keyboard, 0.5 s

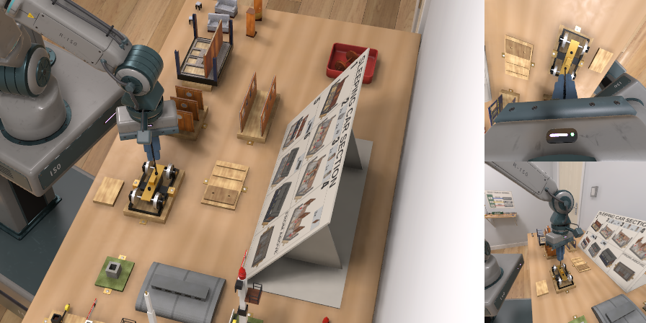R -191 1080 914, 0 100 0, -99 0 -16, 2. Camera 1190, -1 77 64, 100 1 0

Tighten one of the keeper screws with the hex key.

> f4 q27 x2
